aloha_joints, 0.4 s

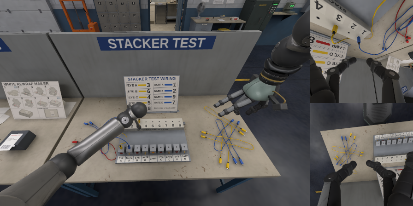R joints -18 135 24 120 -66 35 54, 439 -348 437, 0 0 -100, 0 100 0, 23, tips 0 -21 145, 23 103 129, 0 19 146, -23 103 129. L joints 34 22 -51 97 -2 -103 -12, 617 177 187, 46 45 -77, -59 80 12, 24, tips 0 22 145, 23 -109 122, 0 -20 147, -23 -102 129. Torso joints 923. Base. Head 0 45. Camera 133 -3 793, 71 0 -71, 0 -100 0
[0.602, 0.382, -0.899, 1.698, -0.026, -1.800, -0.211, 0.19, 0.000, 0.022, 0.145, 0.023, -0.109, 0.122, 0.000, -0.020, 0.147, -0.023, -0.102, 0.129, -0.315, 2.353, 0.421, 2.086, -1.143, 0.618, 0.949, 0.18, 0.000, -0.021, 0.145, 0.023, 0.103, 0.129, 0.000, 0.019, 0.146, -0.023, 0.103, 0.129, 0.923, 0.000, 0.000, 0.000, -0.001, 0.786]

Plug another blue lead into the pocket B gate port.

[0.561, 0.393, -0.707, 1.748, -0.166, -1.840, -0.559, 0.19, 0.000, 0.021, 0.145, 0.023, -0.103, 0.128, 0.000, -0.020, 0.146, -0.023, -0.102, 0.129, -0.316, 2.353, 0.421, 2.085, -1.143, 0.617, 0.948, 0.18, 0.000, -0.021, 0.144, 0.023, 0.103, 0.129, 0.000, 0.020, 0.146, -0.023, 0.103, 0.129, 0.923, 0.000, 0.000, 0.001, 0.000, 0.787]
